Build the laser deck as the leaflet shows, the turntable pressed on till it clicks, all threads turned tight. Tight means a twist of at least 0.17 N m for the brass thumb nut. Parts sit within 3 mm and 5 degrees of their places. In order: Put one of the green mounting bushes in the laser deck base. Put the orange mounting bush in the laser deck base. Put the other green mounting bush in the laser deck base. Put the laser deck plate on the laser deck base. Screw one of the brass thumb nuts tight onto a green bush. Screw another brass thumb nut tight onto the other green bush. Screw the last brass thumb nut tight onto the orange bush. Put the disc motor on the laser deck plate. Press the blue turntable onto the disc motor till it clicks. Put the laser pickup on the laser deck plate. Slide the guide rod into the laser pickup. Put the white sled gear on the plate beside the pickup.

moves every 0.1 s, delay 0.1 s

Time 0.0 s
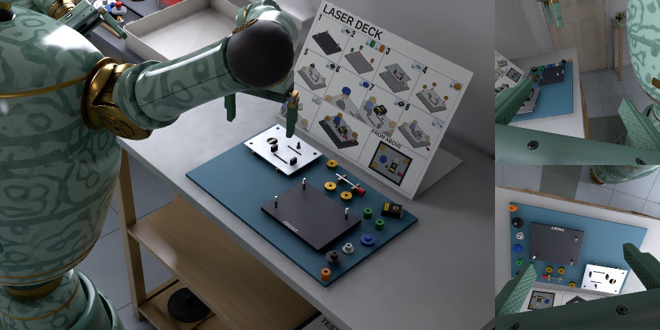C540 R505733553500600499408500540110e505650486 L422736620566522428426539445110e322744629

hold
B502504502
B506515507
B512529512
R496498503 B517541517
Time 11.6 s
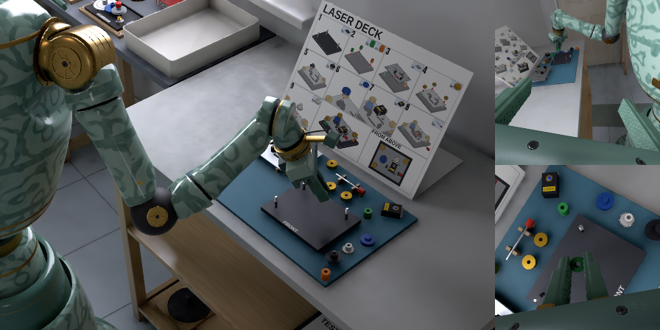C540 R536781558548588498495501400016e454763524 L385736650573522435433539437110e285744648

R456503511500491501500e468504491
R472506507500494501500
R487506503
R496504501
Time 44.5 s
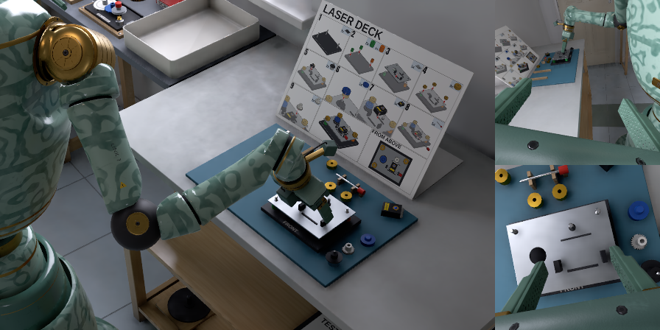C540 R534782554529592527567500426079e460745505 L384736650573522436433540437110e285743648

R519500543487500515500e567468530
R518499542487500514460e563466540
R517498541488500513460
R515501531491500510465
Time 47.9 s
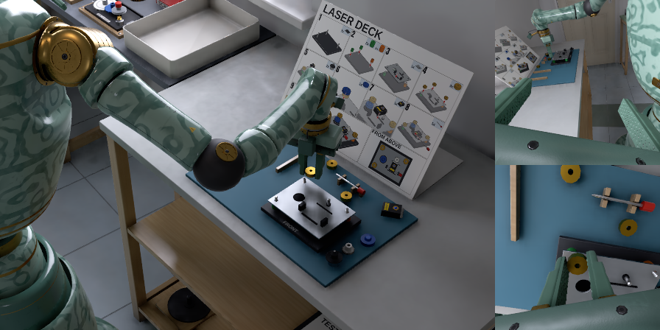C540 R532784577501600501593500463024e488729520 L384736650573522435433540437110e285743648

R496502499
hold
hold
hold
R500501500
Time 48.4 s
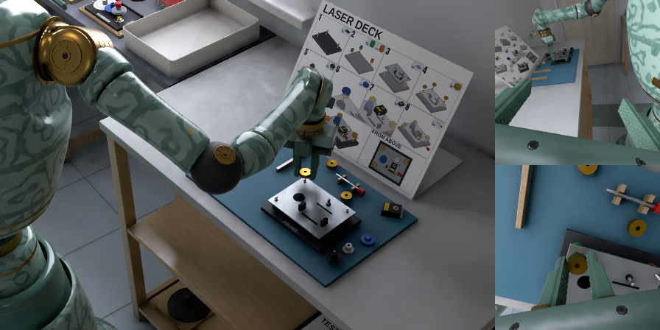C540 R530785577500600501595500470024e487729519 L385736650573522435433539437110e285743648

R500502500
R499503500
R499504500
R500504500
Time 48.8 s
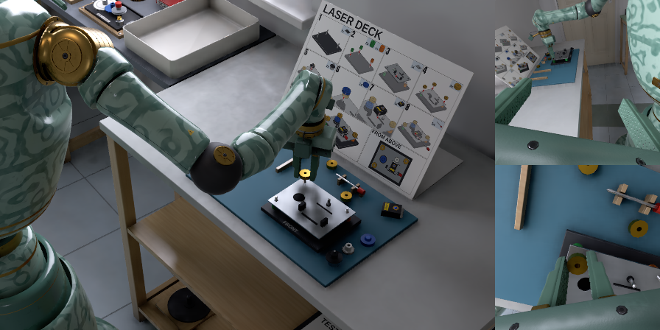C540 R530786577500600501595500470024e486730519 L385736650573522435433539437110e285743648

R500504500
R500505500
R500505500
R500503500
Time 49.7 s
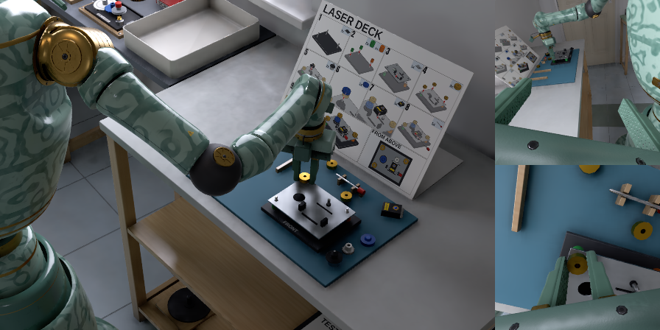C540 R530788577500600501595500470024e486731519 L385736650573522435433539437110e285743648

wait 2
R500500500500524500500
R500500500500548500500
R500500500500557500500
R500500500500558500500e502495499
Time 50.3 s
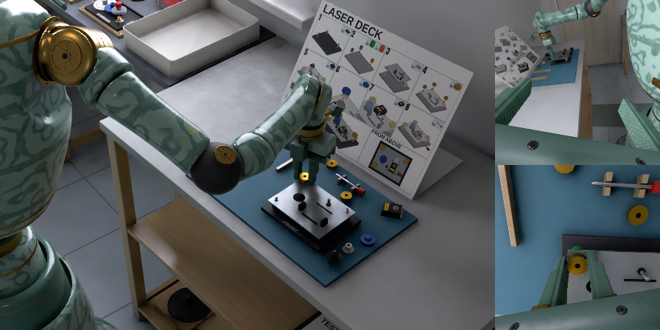C540 R530788577500600501579500438024e487729519 L385736650573522435433539437110e285743648

R500500500500558500500
R500500500500556500500
R500500500500557500500
R500500500500557500500
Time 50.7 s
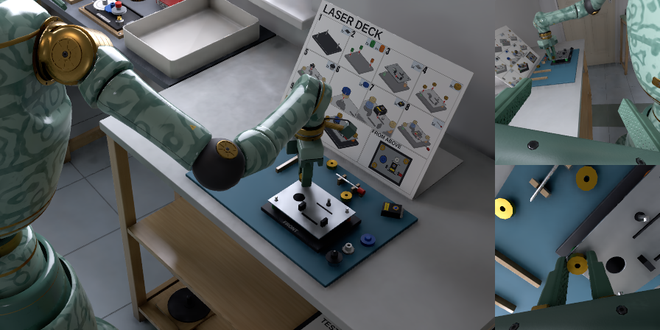C540 R530788577500600501503501400024e488727518 L385736650573522435433539437110e285743648

R500500500500558500500e502496500
R500500500500557500500
R500500500500557500500
R500500500500558500500
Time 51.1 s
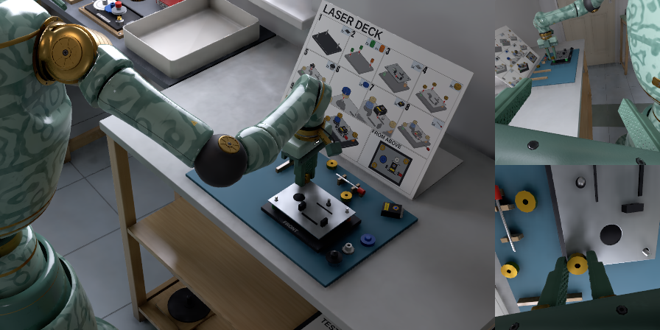C540 R530788577500600501426501433024e489724518 L385736650573522435433539437110e285743648

R500500500500557500500
R500500500500557500500
R500500500500557500500
R500500500500558500500
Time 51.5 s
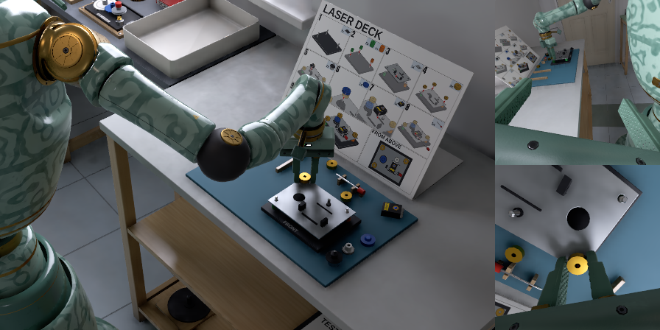C540 R530788577501600501401500514024e490720518 L385736650573522435433539437110e285743648

R500500500500558500500
R500500500500558500500
R501500500500557500500
R501500500500557500500e501498501
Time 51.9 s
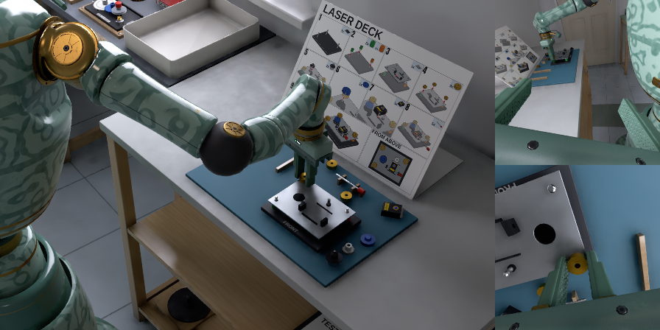C540 R530788577500600501447500585024e491717518 L385736650573522435433539437110e285743648

R501500500500557500500
R501500500500557500500
R501500500500557500500
R501500500500558499500
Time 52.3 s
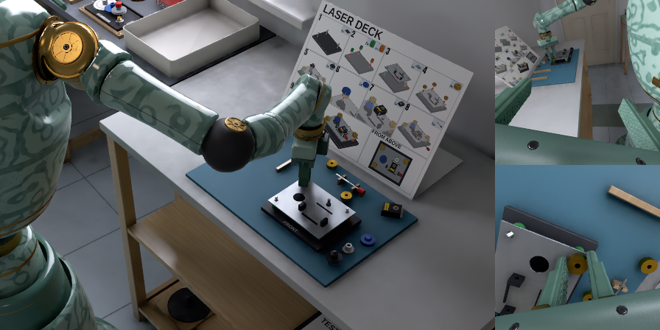C540 R530788577500600501530499595024e492715518 L384736650573522436433539437110e285743648

R501500500500558499500
R500500500500549500510
R500500500500510500509
R500500500500466500500
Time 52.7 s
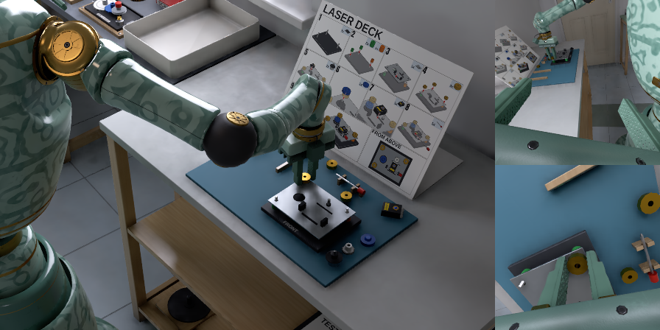C540 R530788577500600501591500542024e493713518 L385736650573522435433539437110e285743648

R500500499500446500500
R500500499500442500500
R500500500500442500500
R500500500500443500500
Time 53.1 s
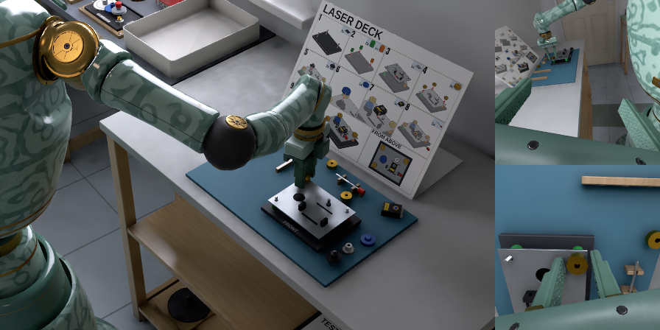C540 R530789577500600500545499589033e492715518 L385736650573522435433539437110e285743648

R500499500500443500500
R500499499500443500500
R500500500500442500500
R500500500500443500500
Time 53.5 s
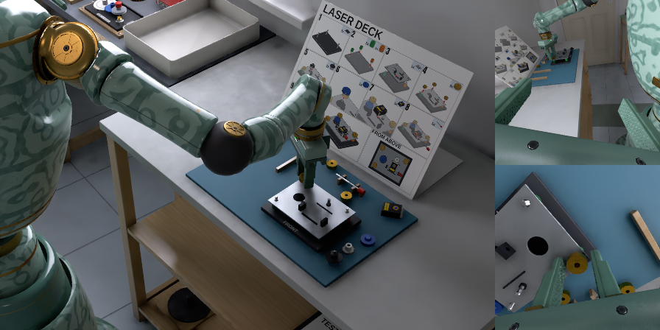C540 R530788577501600501451500587033e491719518 L385736650573522435433539437110e285743648

R500499500500443500500
R499500499500443500500
R499500500500443500500
R500500500500443500500
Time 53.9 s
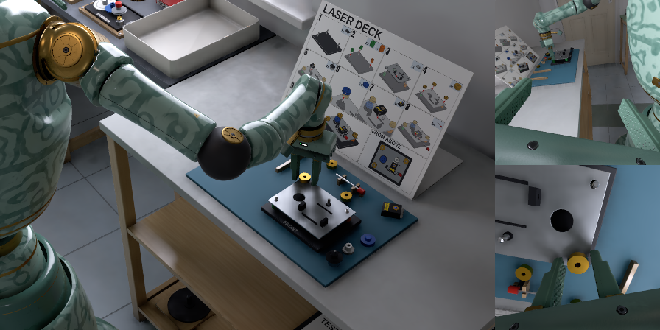C540 R530788577500600501404500529033e490721518 L385736650573522435433539437110e285743648

R500499499500443500500
R500499499500443500500
R500500500500442499500
R500500500500443499500
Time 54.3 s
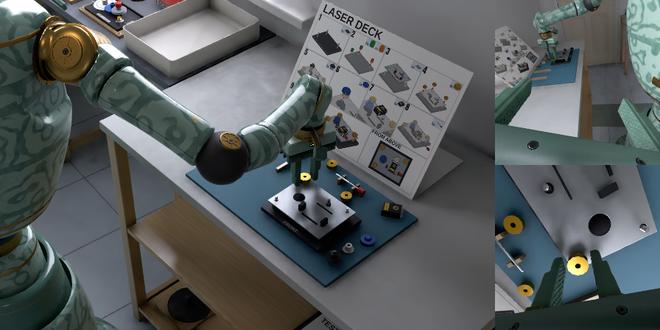C540 R530788577500600501416500446033e489723518 L385736650573522435433539437110e285743648

R499500500500443500500
R500499500500443500500
R500499499500443500500
R500499499500442500500e497509502
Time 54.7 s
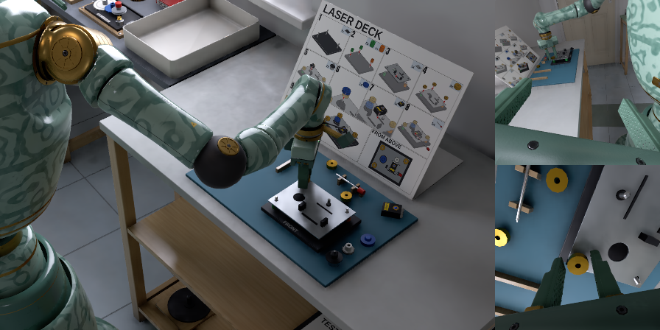C540 R530788577500600501499501400033e488726518 L385736650573522435433539437110e285743648

R500500500500443500500
R500500500500443500500
R500500500500443500500
R499500500500447500500
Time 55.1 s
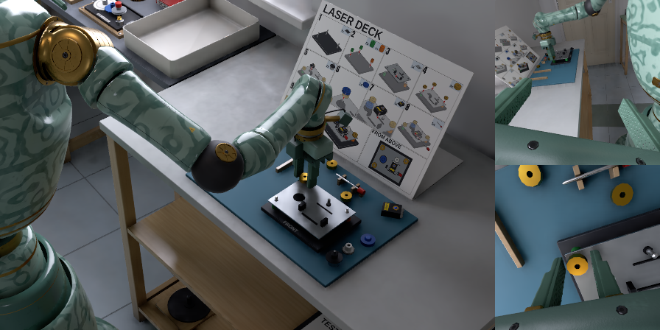C540 R530788577500600501568500427033e487729519 L385736650573522435433539437110e285743648

R499499500500467500500
R500499500
hold
hold
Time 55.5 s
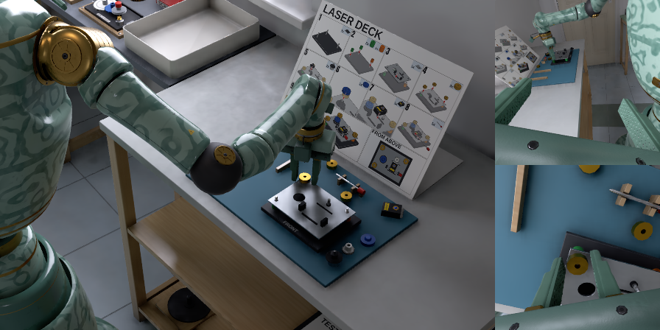C540 R530789577500600500595500470033e486730519 L385736650573522436433539437110e285743648

R500500500500524500467
R500500499500548500500e500498498
R500499499500557499500
R500499499500557499500
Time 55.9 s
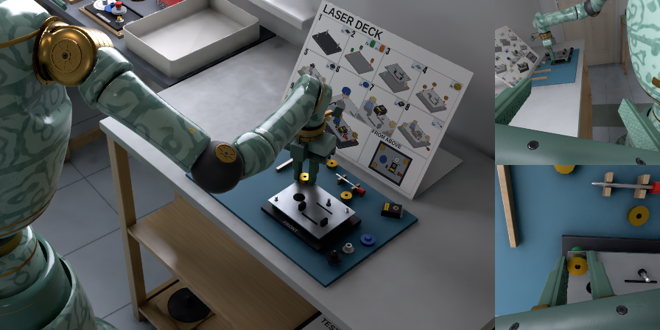C540 R530789577500600501579500438024e487730519 L385736650573522435433539437110e285743648

R499499500500558500500
R499499500500557500500
R499500500500558500500e502495499
R499500500500557500500
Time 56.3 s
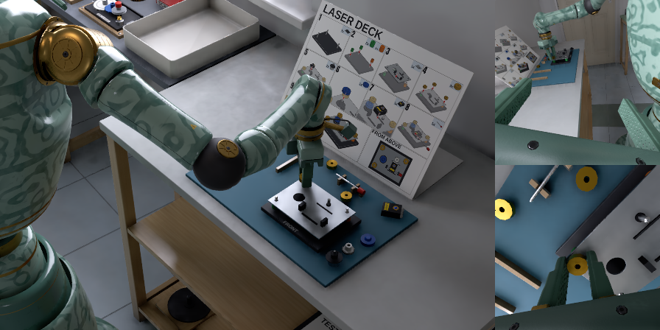C540 R530789577501600501503501400024e488726518 L385736650573522435433539437110e285743648

R499499500500557500500
R499499500500557500500
R500499500500557500500
R500499500500558500500
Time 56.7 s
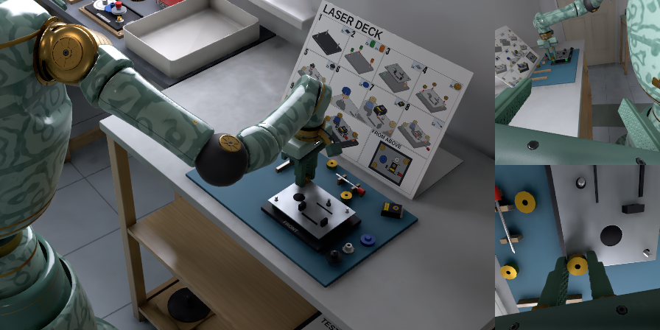C540 R530789577500600500426501433024e489723518 L385736650573522435433539437110e285743648

R500500501500558500500e501496500
R500500501500557500500
R500500501500557500500
R500500501500558500500
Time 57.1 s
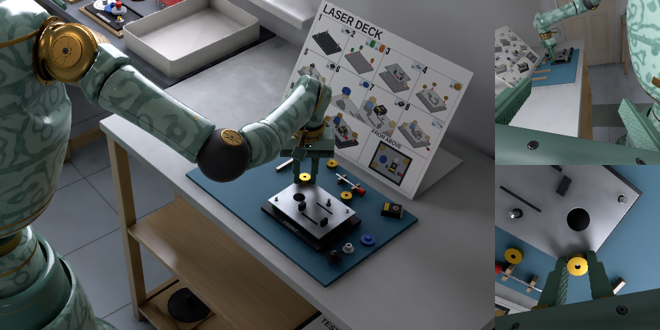C540 R530789577500600500401500513024e490721518 L384736650573522435433540438110e285743648

R501500501500557499500
R501499501500557499500
R501499501500557499500
R501500500500557499500
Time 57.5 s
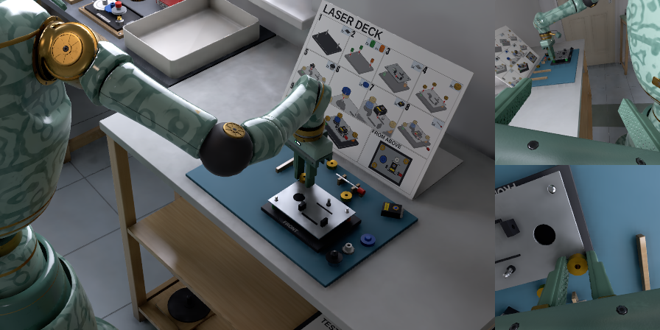C540 R530789577500600500447500585024e491718518 L384736650573522435433539437110e285743647

R501500500500558499500
R501500500500558499500
R501500500500557500500
R501500500500556500500
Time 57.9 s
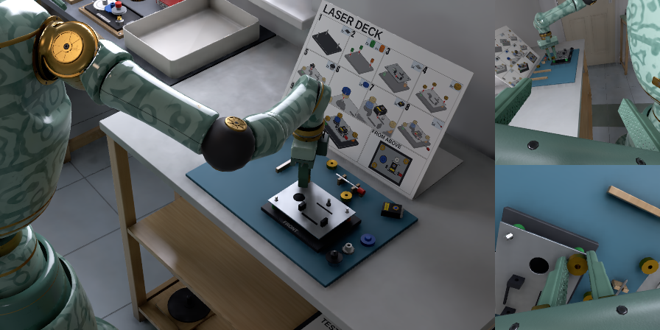C540 R529789577500600501532499595024e492715518 L384736650573522436433539437110e285743647

R501500500500558500500
R501500500500550499510
R501500500500509499509
R500499499500466500500
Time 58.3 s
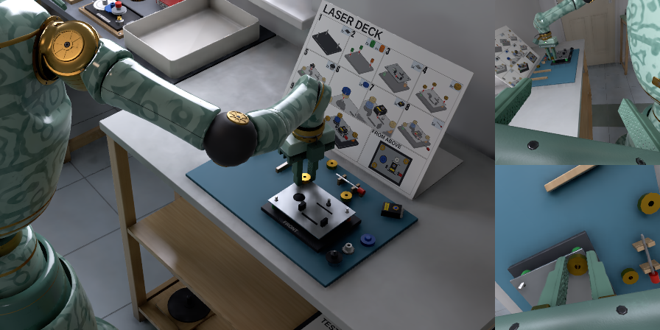C540 R530789577501600501591499542033e493713518 L385736650573522436433539437110e285743647

R500499499500446500500
R500500500500442500500
R499500500500443500500
R499499500500443500500
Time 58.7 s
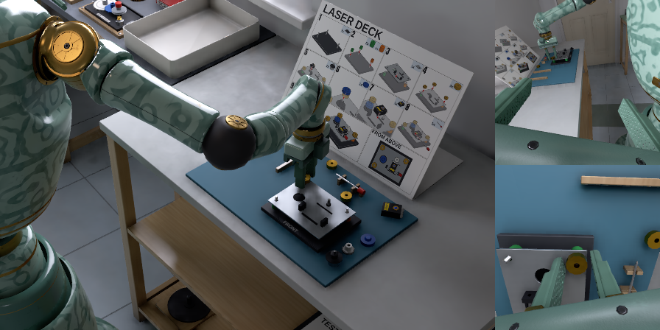C540 R530789577501600501545499589033e492715518 L385736650573522435433539437110e285743648

R500499499499442500500
R500500499499442500500
R500500500500443500500
R500500500500443500500
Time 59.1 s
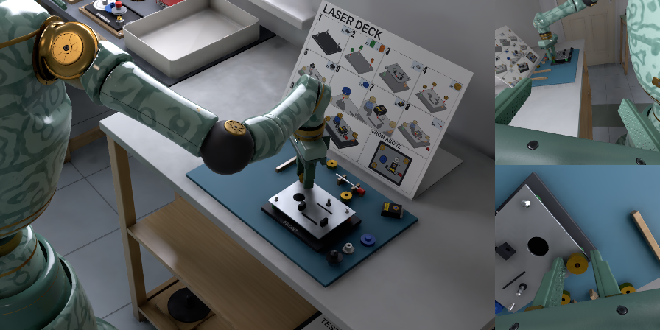C540 R530789577501600500461500592033e491717518 L385736650573522435433539437110e285743648

R500500499500443500500
R500499500500443500500
R500499500500443500500
R499500500500443500500
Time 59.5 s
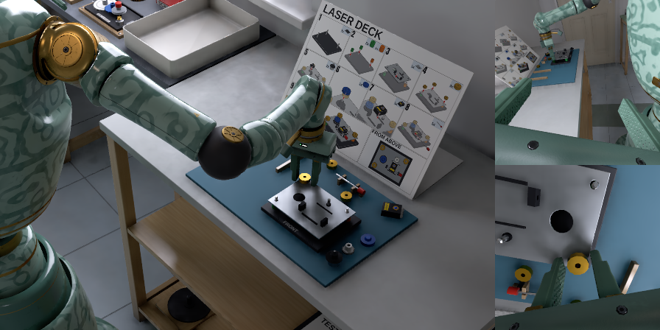C540 R530789577500600501404500529033e490720518 L385736650573522435433539437110e285743648

R499500499500443500500
R500499499500443500500
R500499500500443500500
R500500500500443499500e497509501
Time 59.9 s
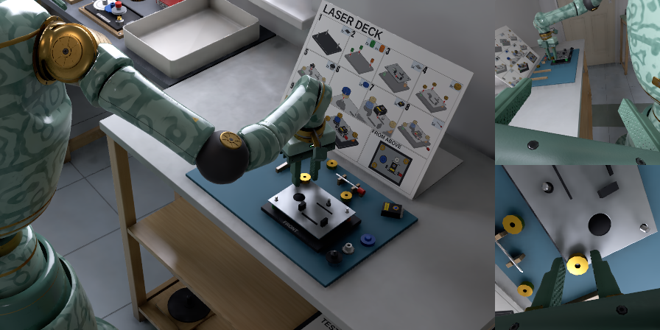C540 R530789577500600501416501446033e489723518 L385736650573522435433539437110e285743648

R500500500500443499500
R500500500500443500500
R500499500500442500500
R500500499500442500500
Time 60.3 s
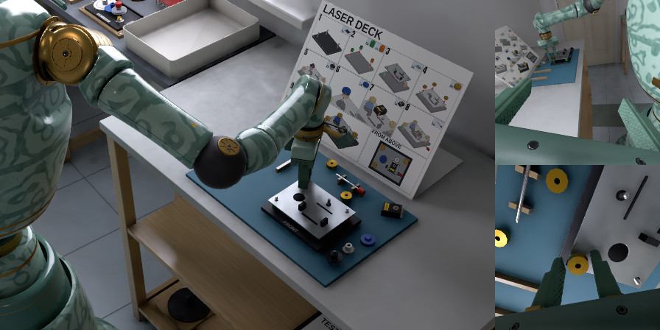C540 R530789577500600501487501401033e488726518 L385736650573522436433539437110e285743648

R500499500500443500500e496509502
R500500500500443500500
R500500500500443500500
R499500499500447500500
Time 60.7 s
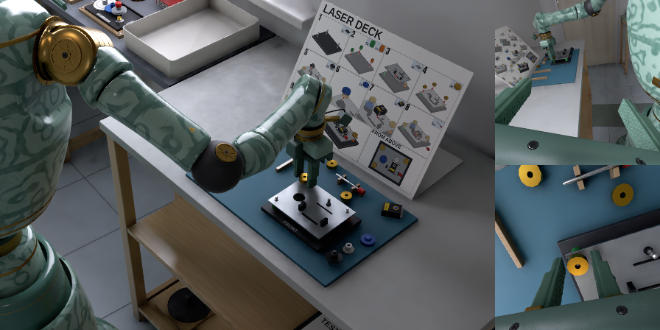C540 R530789577500600501568500427033e487729519 L385736650573522436433539437110e285743648

R499499500500467500500
R500499500500488500500
hold
hold
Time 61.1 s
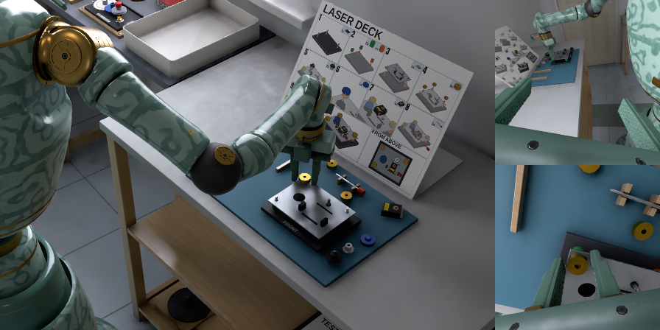C540 R530789577500600500595500470033e486730519 L385736650573522435433539437110e285743648

R500500500500525500467
R500500500500549500500e501497498
R500500499500556500500
R500500499500557500500
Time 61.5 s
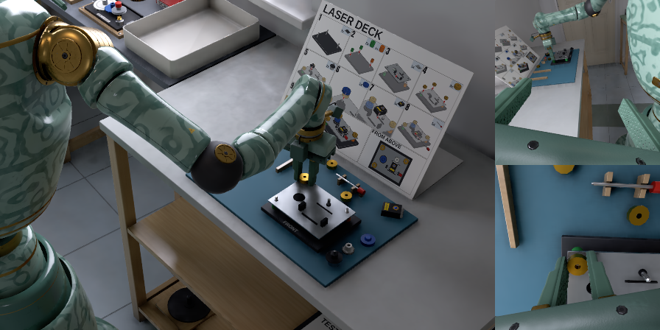C540 R530789577500600501578500438023e487730519 L385736650573522435433539437110e285743648

R499500499500558499500
R499500500500558500500
R499500500500557500500e502495500
R499500500500557500500
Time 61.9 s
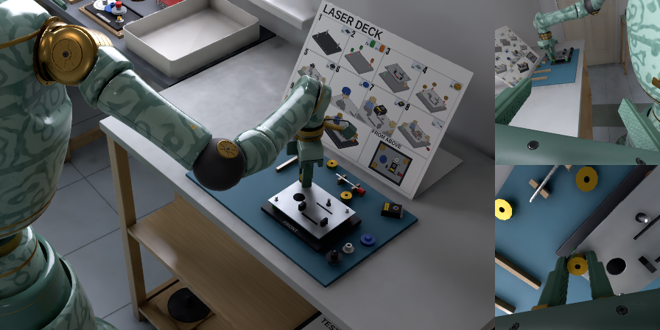C540 R530789577501600501503501400023e488726518 L385736650573522435433539437110e285743648

R499500500500557500500
R499500500500557500500
R500500500500558500500
R500500500500557500500
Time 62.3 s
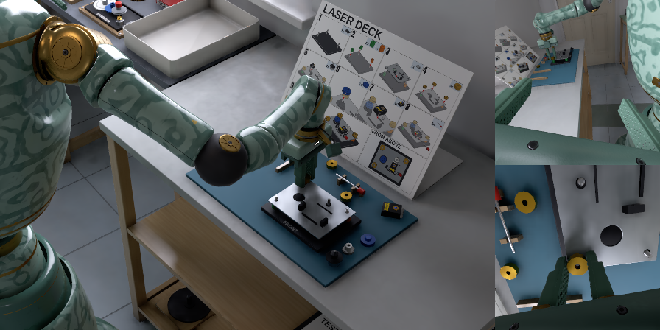C540 R530789577501600500426501433023e489724518 L385736650573522435433539437110e285743648

R500500501500557500500e501498500
R500500501501558500500
R500500501501557500500
R500500501500557500500
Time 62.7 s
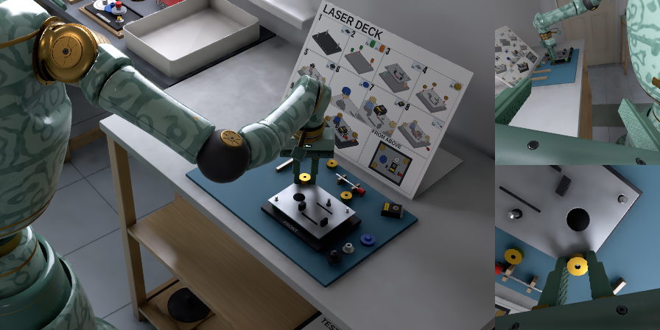C540 R530789577500600500401500515023e490722518 L385736650573522435433539437110e285743648

R501500501500557500500
R501500501500557500500
R501500501500558499500
R501500500500558499500
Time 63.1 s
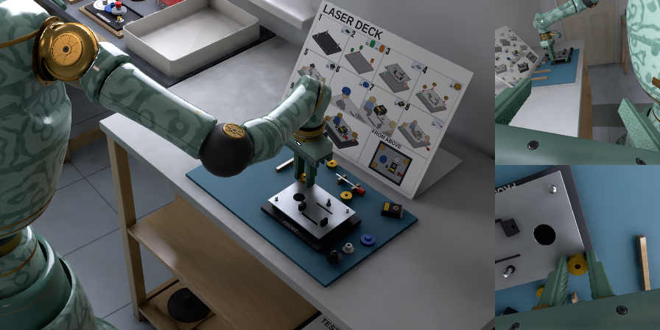C540 R530789577500600500447500585023e491718518 L384736650573522436433540437110e285743648

R501500500500557499500
R501500500500557499500
R501500500500557499500
R501500500500558499500
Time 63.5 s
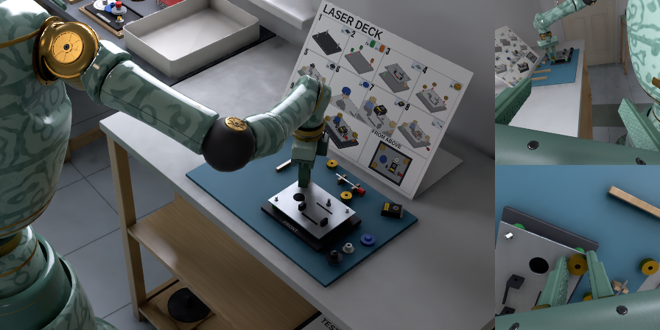C540 R530789577500600500541500591023e492715518 L384736650573522436433539437110e285743648

R501500500500557500500
R501500500500549500510
R501500500500509499500
R500500500500465499500
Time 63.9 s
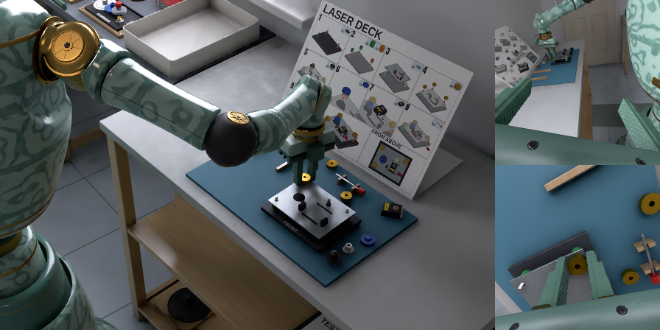C540 R530789577500600501591500542031e493713518 L384736650573522436433539437110e285743648

R499499499500446500500
R500499499500443501500
R500500500500443500500
R500500500500443500500
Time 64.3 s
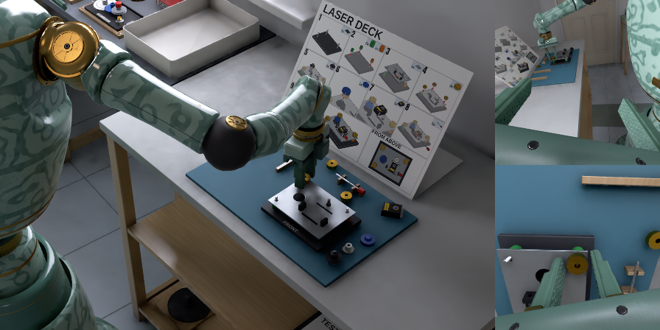C540 R530789577500600501545499589033e492715518 L385736650573522435433539437110e285743648

R499499499500442500500
R500499499500442500500
R500500500500443500500
R500500500500443500500
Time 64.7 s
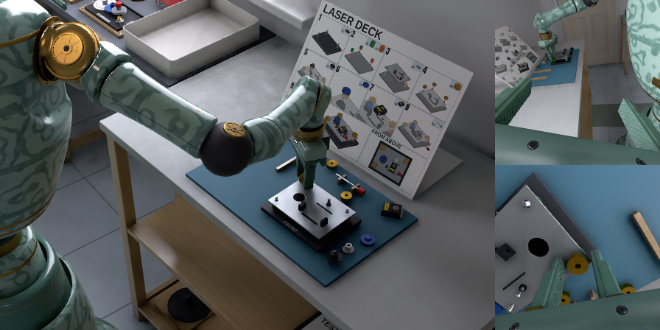C540 R530789577500600501451499587033e491719518 L385736650573522435433539437110e285743648

R500500500500442500500
R500500500500443500500
R500499499499444499500
R500499499500443499500
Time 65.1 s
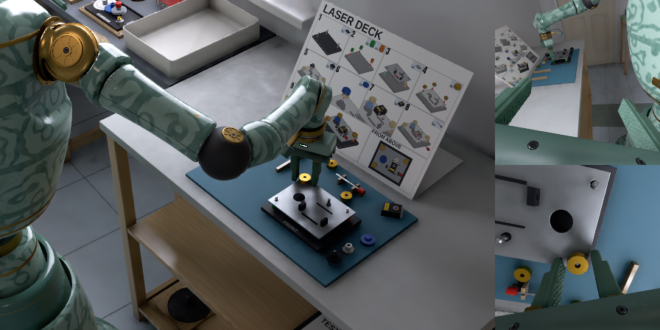C540 R530789577500600501404500529033e490721518 L385736650573522435433539437110e285743648

R499500500500442500500
R499500500500443500500
R500499500500443500500
R500499500500443500500
